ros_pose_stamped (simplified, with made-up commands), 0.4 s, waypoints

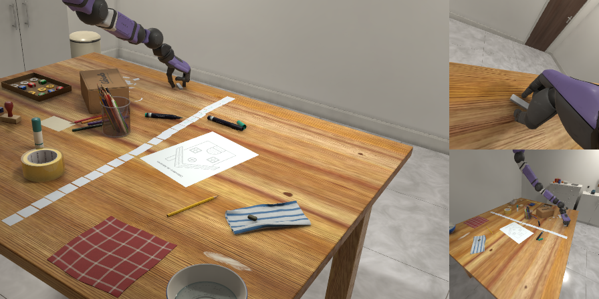R 265 603 15, -7 10 -99, 86 51 -1, 13, tips 15 25 122, 15 70 123, 7 36 87, -9 31 79, -19 32 70. Base. Camera 741 -1249 727, -13 88 -46, 98 18 6
pose: {position: {x: 0.2646, y: 0.6033, z: 0.0151}, orientation: {x: -0.496, y: -0.866, z: -0.028, w: 0.056}}
gripper: {position: 0.0131}
thumb: {thumb_x: 0.0148, thumb_y: 0.0250, thumb_z: 0.1219}
index: {index_x: 0.0151, index_y: 0.0702, index_z: 0.1231}
middle: {middle_x: 0.0066, middle_y: 0.0360, middle_z: 0.0869}
ring: {ring_x: -0.0088, ring_y: 0.0314, ring_z: 0.0786}
little: {little_x: -0.0186, little_y: 0.0325, little_z: 0.0704}
base: {forward: 0.0000, left: 0.0000, turn_left: 0.000}

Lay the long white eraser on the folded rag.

pose: {position: {x: 0.2646, y: 0.6024, z: 0.0137}, orientation: {x: -0.496, y: -0.866, z: -0.028, w: 0.056}}
gripper: {position: 0.0072}
thumb: {thumb_x: 0.0152, thumb_y: 0.0302, thumb_z: 0.1218}
index: {index_x: 0.0161, index_y: 0.0622, index_z: 0.1221}
middle: {middle_x: 0.0066, middle_y: 0.0363, middle_z: 0.0861}
ring: {ring_x: -0.0086, ring_y: 0.0316, ring_z: 0.0772}
little: {little_x: -0.0175, little_y: 0.0327, little_z: 0.0712}
